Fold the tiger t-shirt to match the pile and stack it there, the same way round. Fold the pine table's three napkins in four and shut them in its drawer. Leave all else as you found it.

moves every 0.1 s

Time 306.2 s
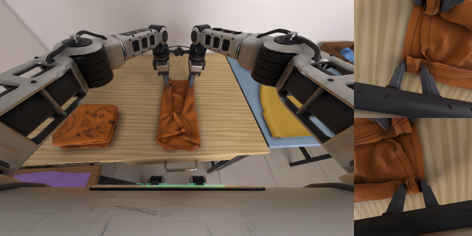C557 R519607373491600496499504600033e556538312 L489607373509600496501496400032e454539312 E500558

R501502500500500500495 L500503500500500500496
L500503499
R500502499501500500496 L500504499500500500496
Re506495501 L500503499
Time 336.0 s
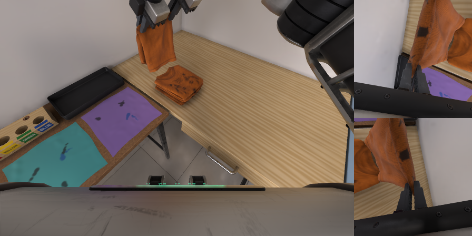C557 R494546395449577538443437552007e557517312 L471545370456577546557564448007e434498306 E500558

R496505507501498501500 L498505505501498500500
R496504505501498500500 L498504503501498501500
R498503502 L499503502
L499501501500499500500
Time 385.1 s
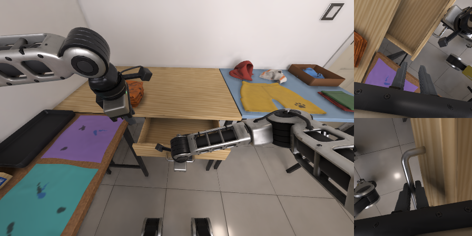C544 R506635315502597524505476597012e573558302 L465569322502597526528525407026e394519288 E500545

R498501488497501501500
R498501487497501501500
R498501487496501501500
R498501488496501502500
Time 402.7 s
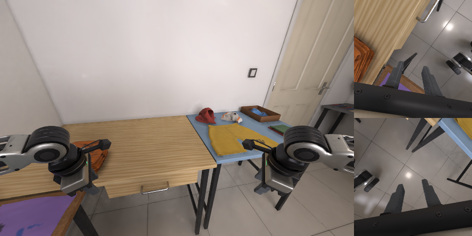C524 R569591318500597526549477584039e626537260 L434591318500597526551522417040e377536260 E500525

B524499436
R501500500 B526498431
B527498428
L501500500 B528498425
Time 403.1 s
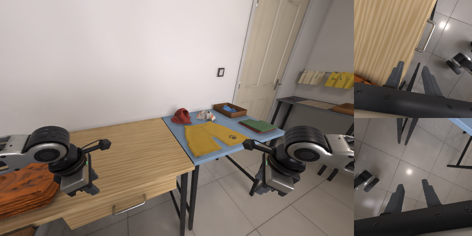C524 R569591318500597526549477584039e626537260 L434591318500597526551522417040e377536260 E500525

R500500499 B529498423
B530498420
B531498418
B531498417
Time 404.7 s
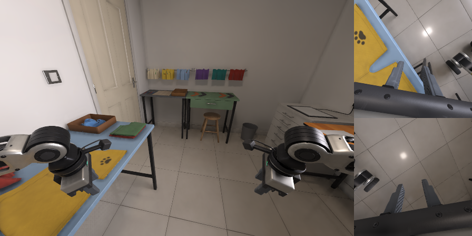C524 R569591318499597526549478584039e626537259 L434591318500597526551522417040e377536260 E500525

B524499437
B522499441
B520499445
R500500500 B519499450
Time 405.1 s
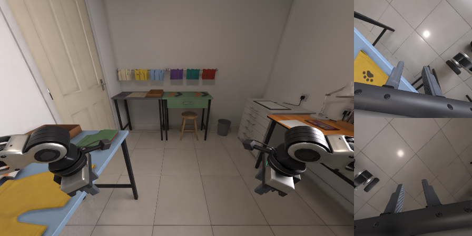C524 R569591318499597526549478584039e626537260 L434591318500597526551522417040e377536260 E500525

B517499455
B515499460
B513500466
R499500500 L499500499 B511500472
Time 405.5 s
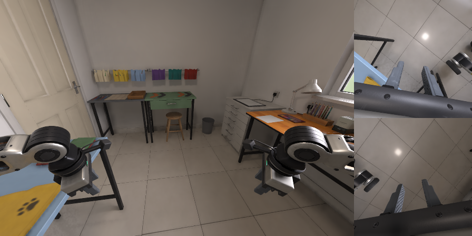C524 R569591318499597526549478584039e626537260 L434591318500597526551522417040e377536260 E500525

B509500477
B506500483
B504500489
hold
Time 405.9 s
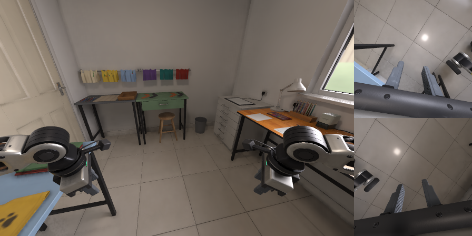C524 R569591318499597526549478584039e626537260 L433591318500597526551522417040e376536259 E500525

B503500499
B508500500
B515500500
B523500500
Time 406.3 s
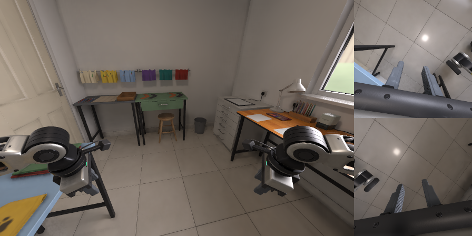C524 R569591318500597526549477584039e626537260 L434591318500597526551522417040e376536260 E500525

B530500500
B536500500
B541500500
B547500500
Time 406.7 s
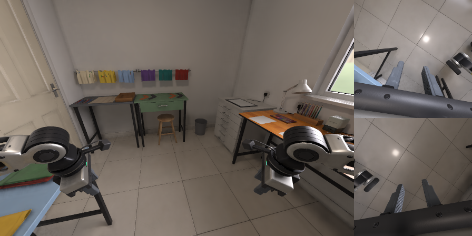C524 R569591318500597526549477584039e626537260 L434591318500597526551522417040e377536259 E500525

B552500500
B557500501
B561500501
B564500500
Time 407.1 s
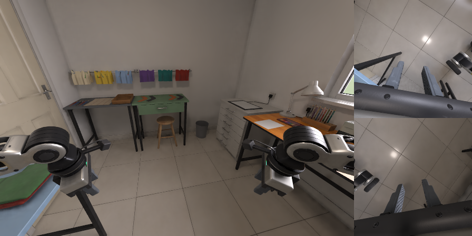C524 R569591318500597526549477584039e626537260 L434591318500597526551522417040e377536259 E500525

B567500500
B569500500
B571500501
B571500501
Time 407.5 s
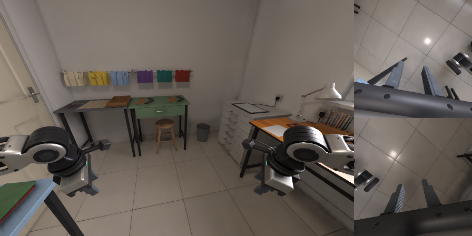C524 R569591318500597526549477584039e626537260 L434591318500597526551522417040e377536259 E500525

B572500500
B571500500
B570500500
B568500500
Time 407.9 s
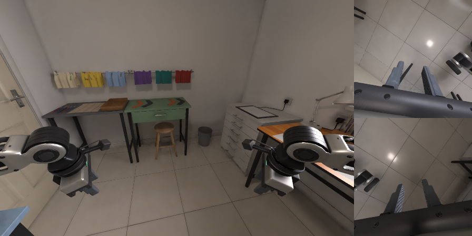C524 R569591318500597526549478584039e626537260 L434591318500597526551522417040e377536259 E500525

B566500500
B563500501
B559500501
B555500500
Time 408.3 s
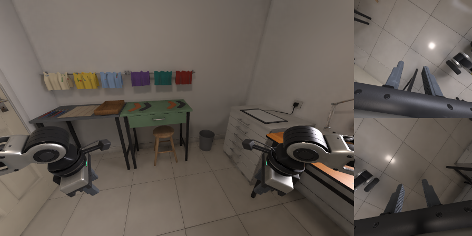C524 R569591318500597526549478584039e626537260 L434591318500597526551522417040e377536259 E500525

B550500500
B544500500
B538500500
B533500500
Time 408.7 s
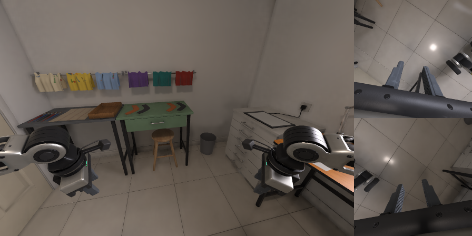C524 R569591318500597526549478584039e626537260 L434591318500597526551522417040e377536259 E500525

B526500500
B519500500
B513500500
hold
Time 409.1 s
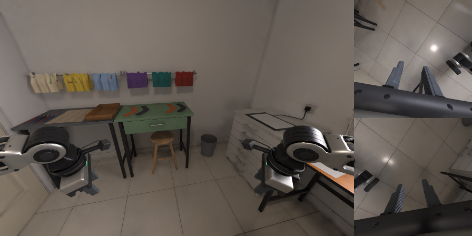C524 R569591318500597526549478584039e626537260 L434591318500597526551522417040e377536259 E500525

hold
hold
hold
hold
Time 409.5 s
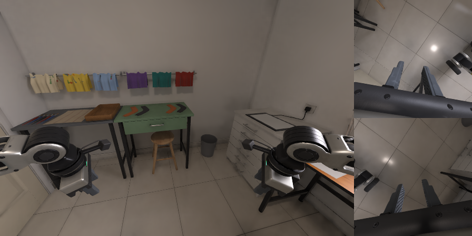C524 R569591318500597526549477584039e626537260 L434591318500597526551522417040e377536259 E500525

hold
hold
B502500500
B508500500
B518500500
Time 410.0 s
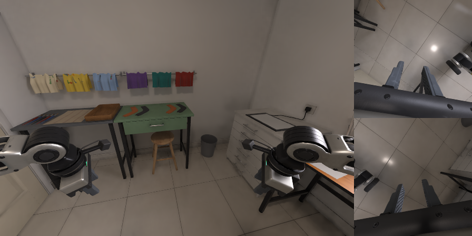C524 R569591319500596526549477584039e626537261 L434591318500597526551522417040e377536260 E500525

B530500500
B541500500
B549500500
B556500500
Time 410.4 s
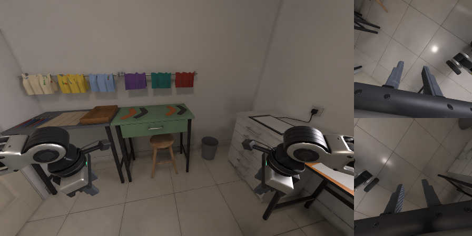C524 R569591318500597526549477584039e626537260 L434591318500597526551522417040e376536259 E500525

B561500500
B564500500
B565500500
B565500500
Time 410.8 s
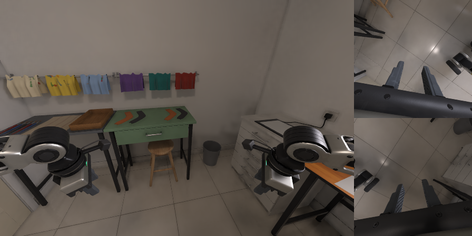C524 R569591318500597526549477584039e626537260 L434591318500597526551522417040e377536259 E500525

B563500500
B558500500
B552500500
B544500500
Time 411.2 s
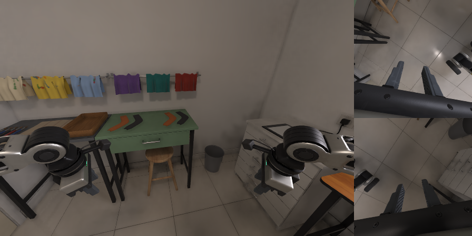C524 R569591318500597526549478584039e626537260 L434591318500597526551522417040e377536259 E500525

B535500500
B525500500
B515500500
B507500501
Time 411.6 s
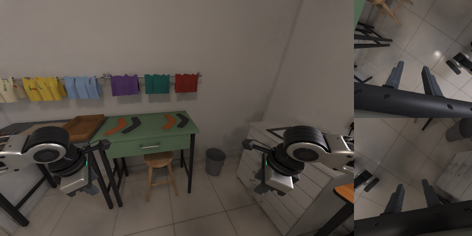C524 R569591318500597526549478584039e626537260 L434591318500597526551522417040e377536259 E500525

B508500502
B519500504
B532500506
B543500509
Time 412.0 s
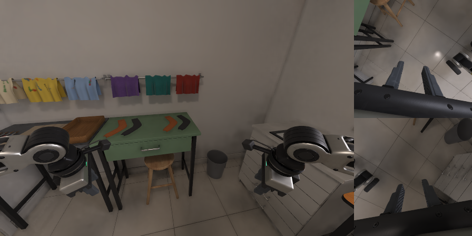C524 R569591318500596526549477584039e626537260 L434591318500597526551522417040e376536260 E500525

B552501511
B558501512
B563501512
B565501513
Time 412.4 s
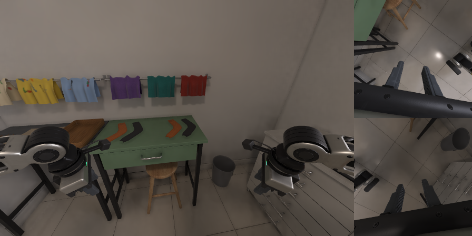C524 R569591318500597526549477584039e626537260 L434591318500597526551522417040e377536259 E500525

B564501513
B561500513
B557500512
B551501510
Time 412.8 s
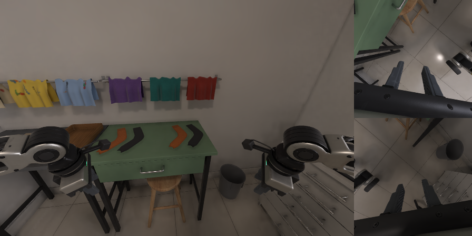C524 R569591318500597526549478584039e626537260 L433591318500597526551522417040e376536259 E500525

B543501508
B532500507
B521500505
B509500502
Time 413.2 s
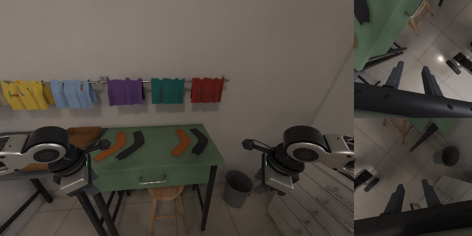C524 R569591318500597526549478584039e626537260 L433591318500597526551522417040e376536259 E500525

hold
hold
hold
hold
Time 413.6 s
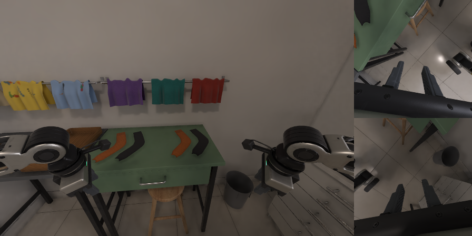C524 R569591318500597526549477584039e626537260 L434591318500597526551522417040e376536259 E500525

hold
hold
R500499500 L500499500
R500493500e500493500 L500493500e500493500
R500485500e500484500 L500485500e500484500
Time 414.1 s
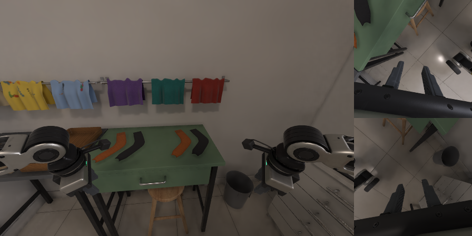C524 R569591318500597526549478584039e626537260 L434591318500597526551522417040e377536259 E500525

R500478500e500479500 L500478500e500479500
R500474500e500478500 L500474500e500478500
R500474500e500478500 L500474500e500478500
R500478500e500479500 L500478500e500479500
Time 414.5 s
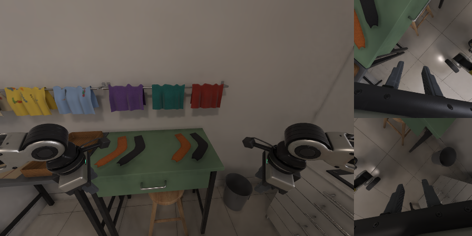C524 R569589318499597526549478584039e626537260 L434590318500597526551522417040e377536259 E500525

R500481500e500480500 L500481500e500480500
R500484500e500480500 L500484500e500480500
R500491500e500485500 L500491500e500485500
hold
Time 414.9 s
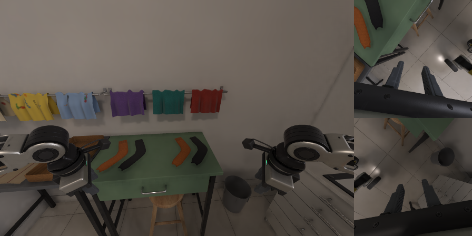C524 R569591318500597526549477584039e626537260 L434591318500597526551522417040e376536259 E500525

L500500500
hold
hold
hold
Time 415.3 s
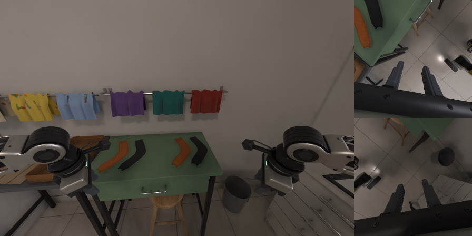C524 R569591318500597526549478584039e626537260 L434591318500597526551522417040e376536259 E500525

B503500501
B511500504
B523500509
B535500513
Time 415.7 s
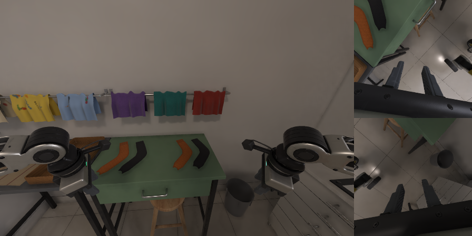C524 R569591319499596526549477584039e626537258 L434591318500597526551522417040e377536258 E500525

B545501517
B553501520
R499500501 B559501522
B563501523
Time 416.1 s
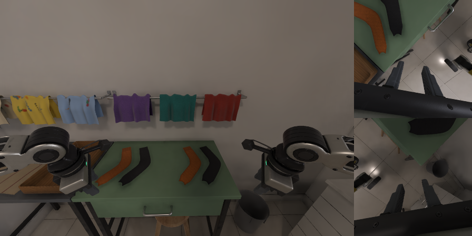C524 R568591319500597526549477584039e626537256 L434591318500597526551522417040e377536257 E500525

B565502524
B564502524
B561501523
B556501521
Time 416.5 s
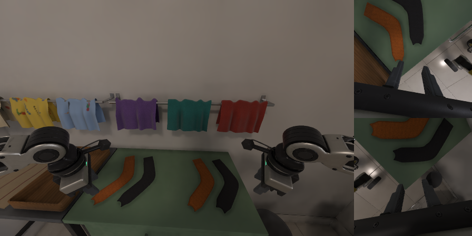C524 R568591318500597526549478584039e626537256 L434591318500597526551522417040e377536257 E500525

B549501519
B540501516
B530500512
R501499498 B518500507
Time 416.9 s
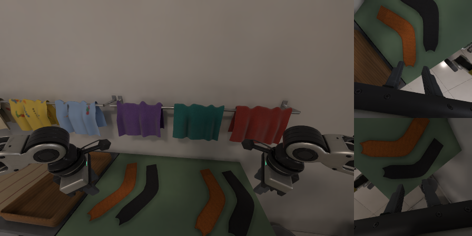C524 R569591318500597526549478584039e626537259 L434592318500597526551522417040e377536258 E500525

B507500502
R500499498
hold
hold
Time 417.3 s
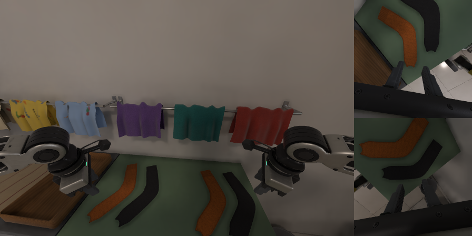C524 R569591318500597526549477584039e626537260 L434591318500597526551522417040e376536259 E500525

hold
hold
L500500500
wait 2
E497508
